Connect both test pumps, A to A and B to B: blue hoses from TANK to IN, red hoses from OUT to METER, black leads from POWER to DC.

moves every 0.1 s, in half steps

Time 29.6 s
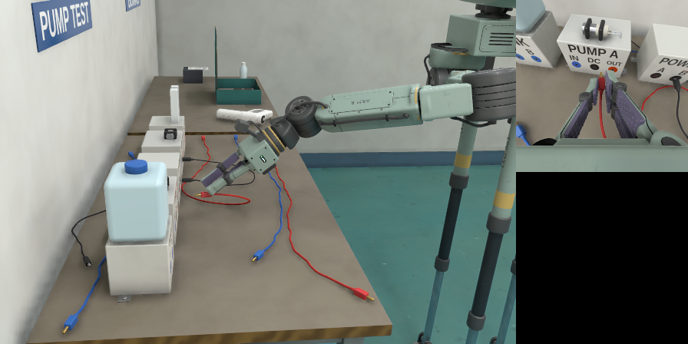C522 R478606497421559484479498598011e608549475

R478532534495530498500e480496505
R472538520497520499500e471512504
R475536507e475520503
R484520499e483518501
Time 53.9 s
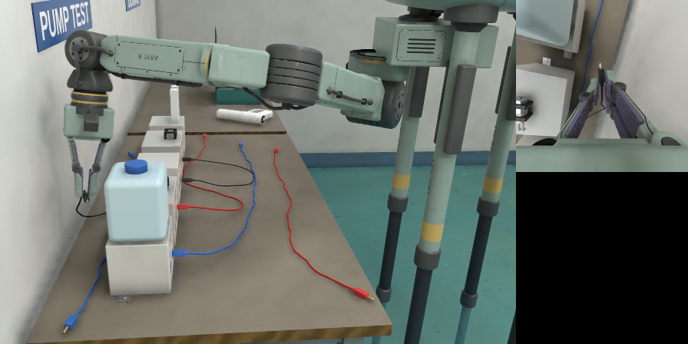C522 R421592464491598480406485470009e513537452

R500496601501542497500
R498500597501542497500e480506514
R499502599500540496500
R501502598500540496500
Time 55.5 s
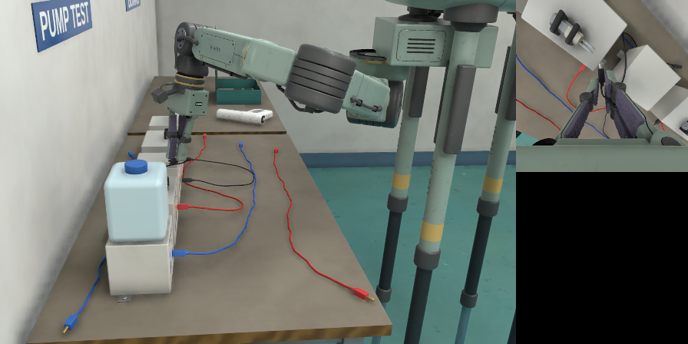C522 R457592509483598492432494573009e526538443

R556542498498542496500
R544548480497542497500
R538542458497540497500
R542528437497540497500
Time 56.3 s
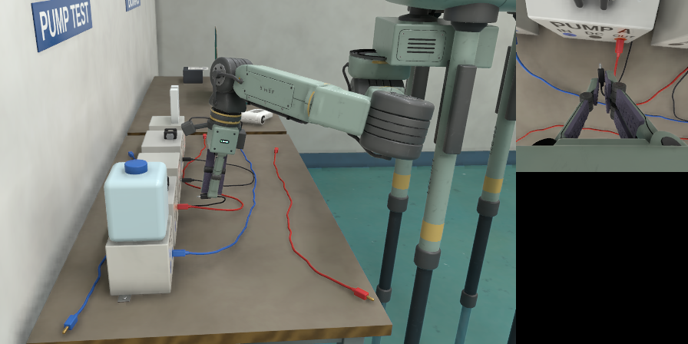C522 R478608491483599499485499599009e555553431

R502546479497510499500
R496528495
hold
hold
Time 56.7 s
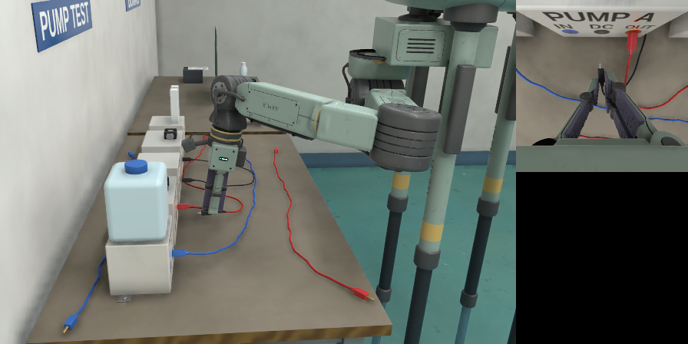C522 R478614488483599498490500599009e557556430

hold
R488502499
R477504497
R469506499
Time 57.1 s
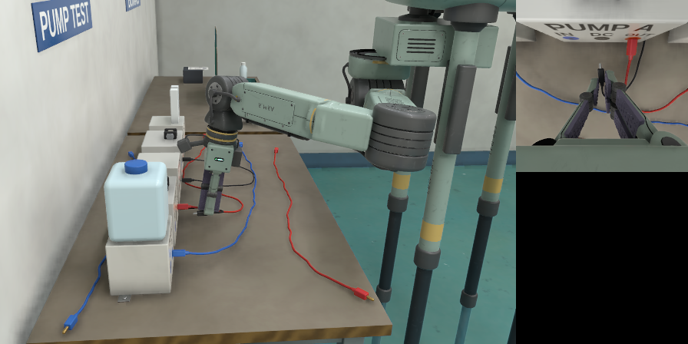C522 R475614488484599498490500599009e555556431

R467506500
R468504497
R468504497
R471502498
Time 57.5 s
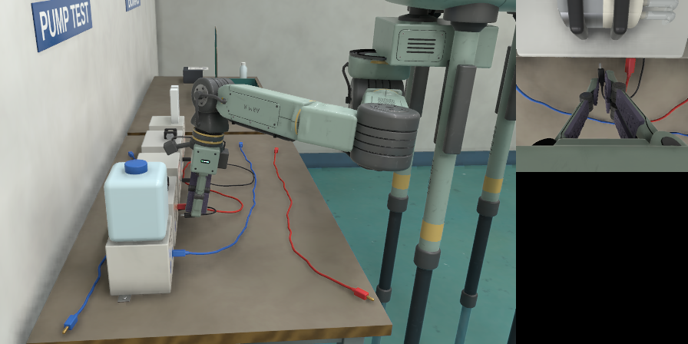C522 R469615488484599498490500599009e549557431

R473502499499500503500
R474500496500500504500
R474498496499500507500
R476498496500500509500
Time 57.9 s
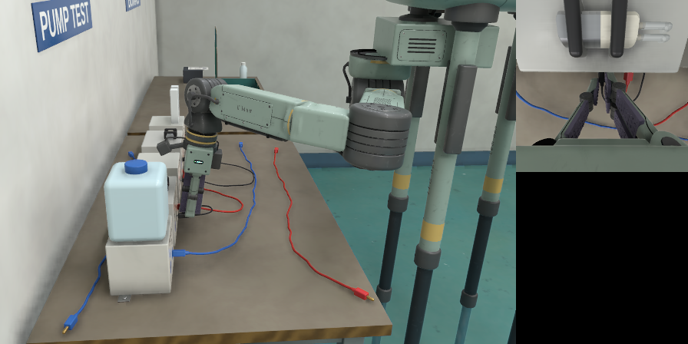C522 R466615487484599498490500599009e546557432

hold
R488500499500500504500
R497500499500500500500
R500500500
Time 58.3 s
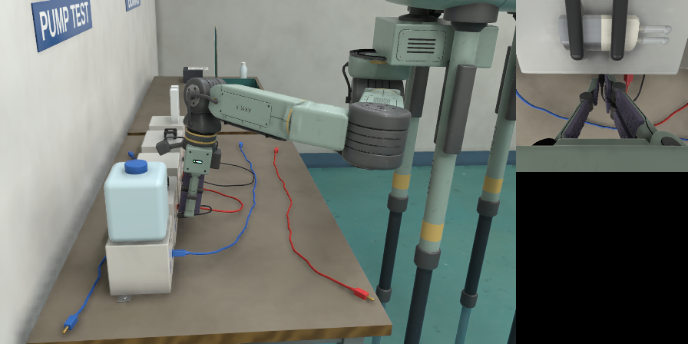C522 R466615487484599498490500599009e546556432

hold
hold
R493500499499500503500
R487500500500500504500
R481500498499500507500
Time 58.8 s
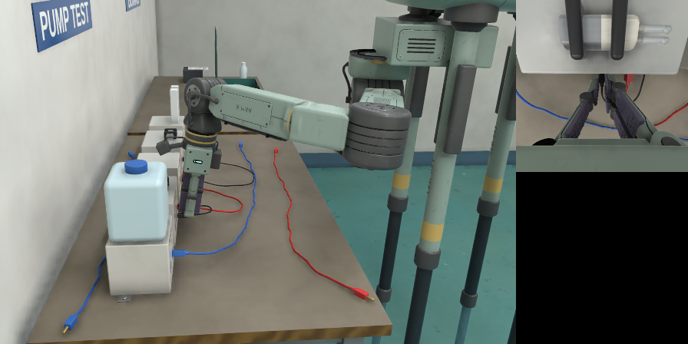C522 R466615487484599498490500599009e546557432

R477500497501500511500
hold
hold
R493498499499500503500
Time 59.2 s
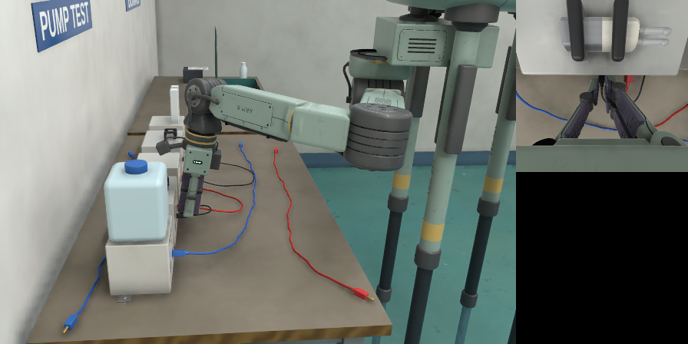C522 R465615487483598498490500599009e546557432

R502498499499500498500
R504498500
hold
hold
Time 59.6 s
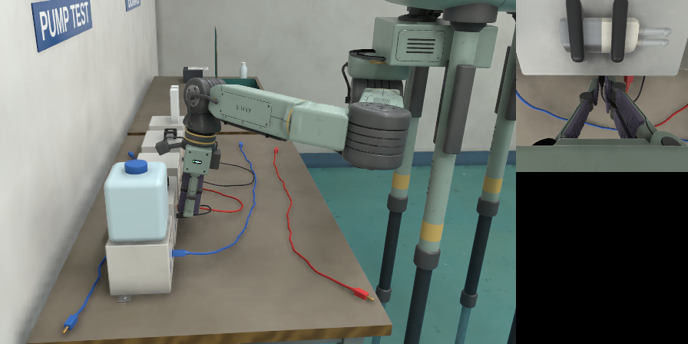C522 R465615487483599498490500599009e546556432

R500500500
hold
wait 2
R502500499500500500511
hold
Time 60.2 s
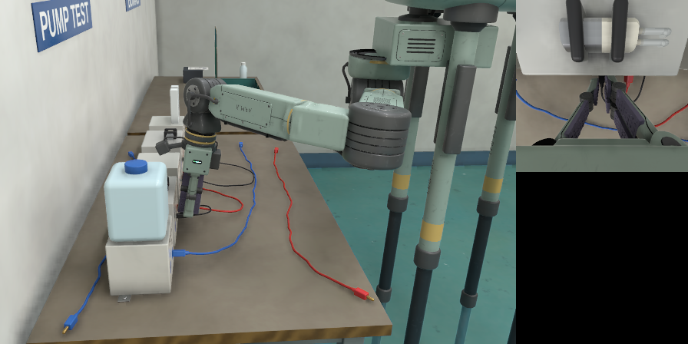C522 R465615487483599498490500599010e546556432

hold
hold
R505494502
R520482504
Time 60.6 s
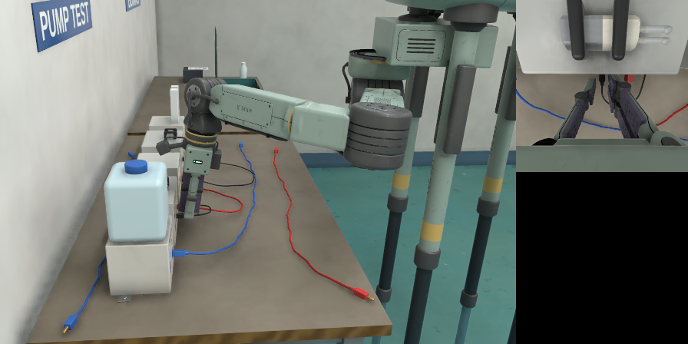C522 R466615487483599498490500599020e547556432

R532460507500504500500
R535430515499514498500
R526410523499524498500
R501408530499534498500
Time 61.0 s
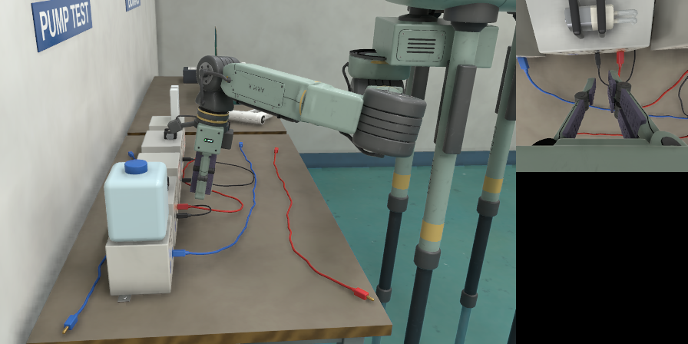C522 R472603490483599499498501600020e550550432

R477418537499540498500
R459434545499542498500
R453456550499540498500
R442472560499542498500
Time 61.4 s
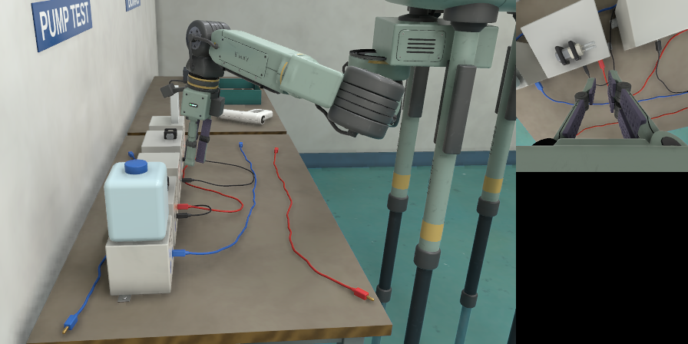C522 R467589497484599502523501597020e539544436

R437486564499542498500
R433494570497542499500
R431498571498540501500
R429500572498540501500
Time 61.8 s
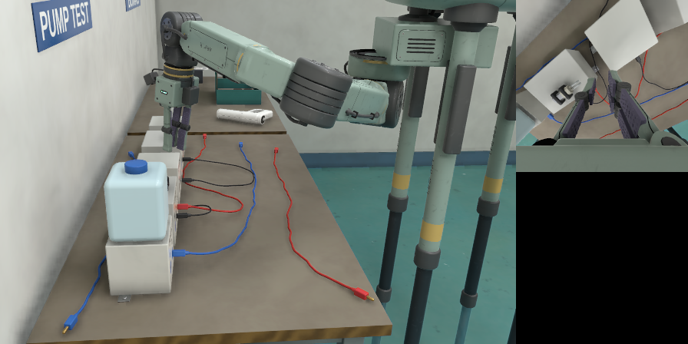C522 R452586512487599505554502584020e521543445

R431502571498540501500
R433500570498540501500
R432500568499540503500
R430500569499540503500
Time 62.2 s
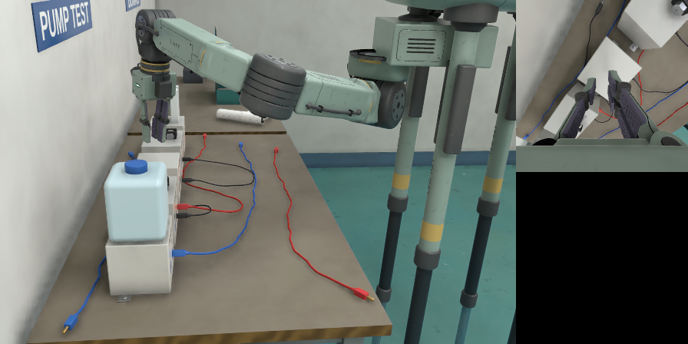C522 R438586527490599508575503566020e504543457

R429502570499542503500
R431502571499542503500
R431502571499540503500
R429504570499540503500
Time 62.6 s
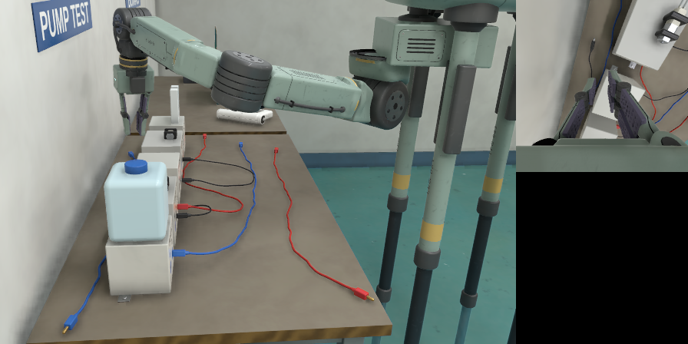C522 R424587542492599510591504541020e491544473

R433518566499538503500
R442548557499534503500
R457578541499526503500
R478598514
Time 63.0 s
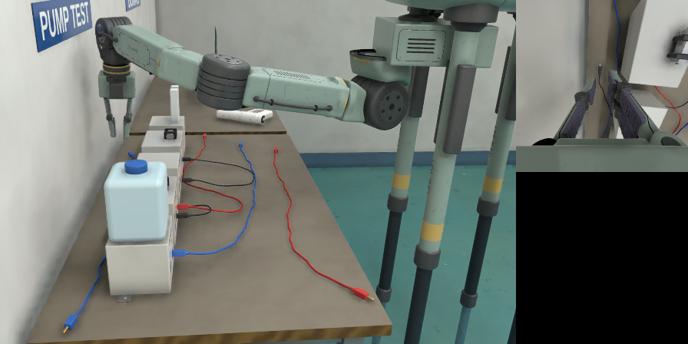C522 R412595554494599510598504517020e483549488

R492600497
R499580487
R500552487
R501522493
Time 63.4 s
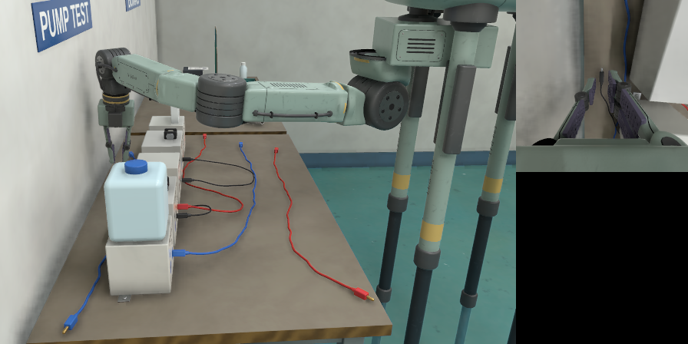C522 R411611552493599510599505516020e483557486

hold
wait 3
R499500498
R497500499
hold
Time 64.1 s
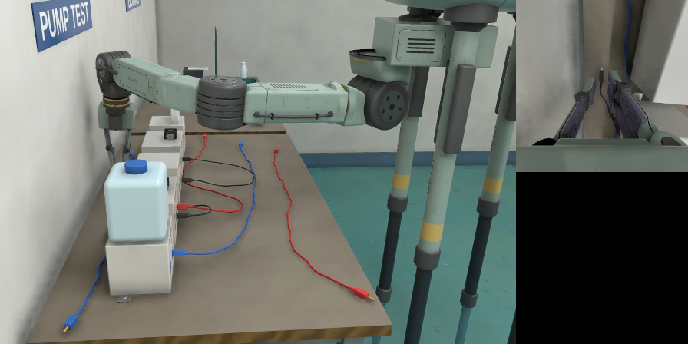C522 R411612552493599511599505516020e483558486

hold
hold
R500510496500502500500
R498524492
R499538487500502500500
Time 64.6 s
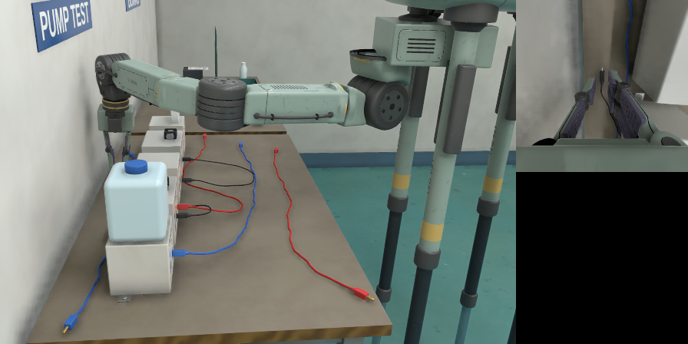C522 R411614551493599511599505516020e483559485

R500544485
R500540487
R500530491
R498516496
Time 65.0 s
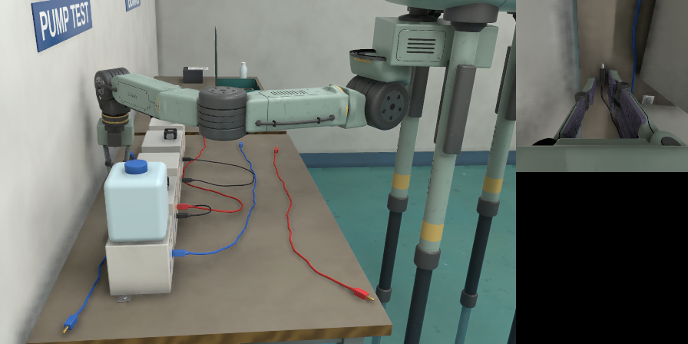C522 R411622549493599511599505515020e483563484

hold
hold
R500500500500500500480
hold
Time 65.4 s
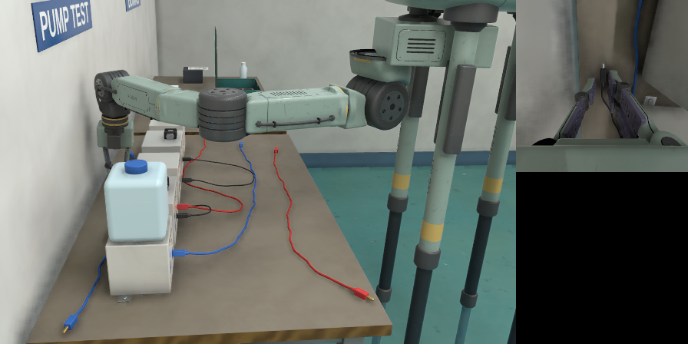C522 R411623549493599511599505515019e483563484

hold
hold
hold
hold
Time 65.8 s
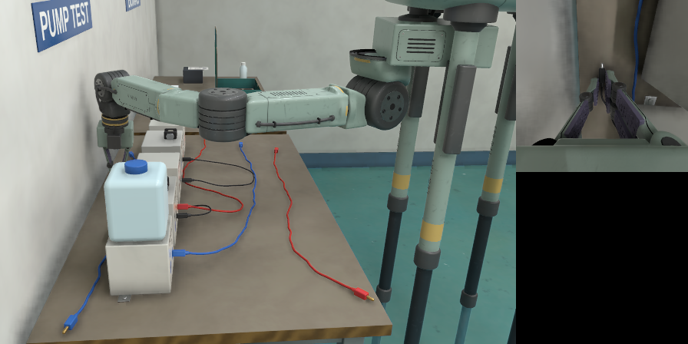C522 R411623549493599511599505515010e483563484

hold
hold
hold
hold
R500482500e500498500
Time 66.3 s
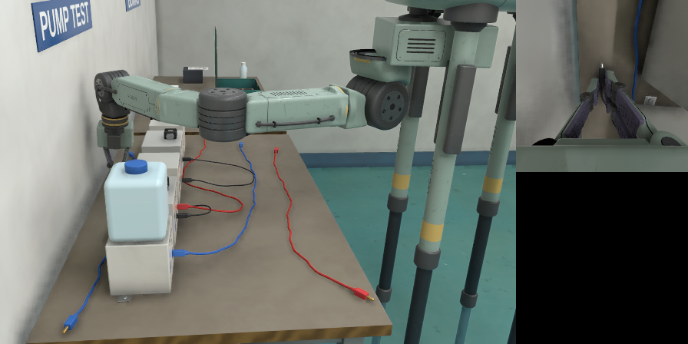C522 R411623549493599511599505515009e483563484

R500460500
R500430500
R500406500
R501392497
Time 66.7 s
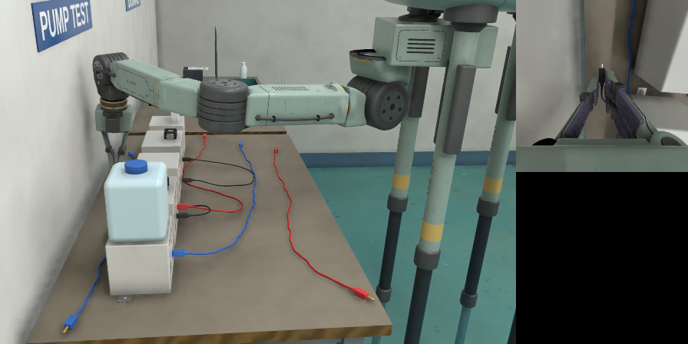C522 R411610549493599511599505515009e484557484

R503394488500496500500
R511420457500484500500
R520448423499470498500
R523476401501462497500
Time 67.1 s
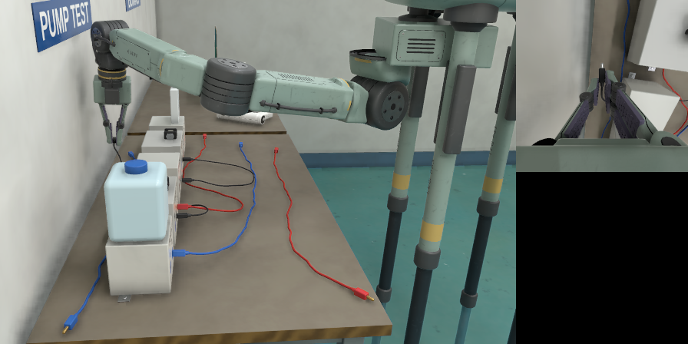C522 R413593540492599510596505526009e487548479

R524492399501460497500
R527502400501460497500
R529502405501460497500
R539500421501460497500
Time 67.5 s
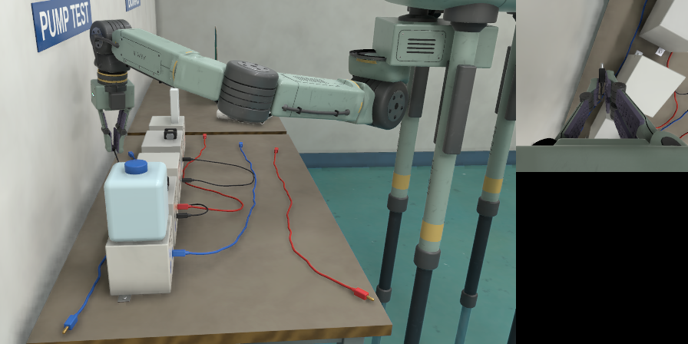C522 R418592520490599508585504552009e497547464

R549500438501462497500
R562500458499462498500e551502448
R574500475500462500500
R587500493502462499500
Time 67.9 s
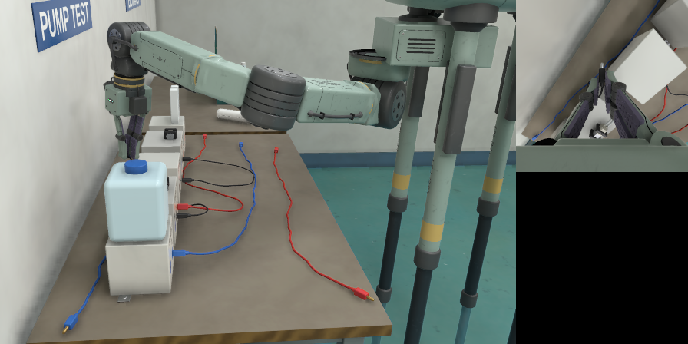C522 R430592510488599506568504573009e508547453

R597500506501460497500
R601500513501460497500
R601500513501462497500
R598504512503462497500
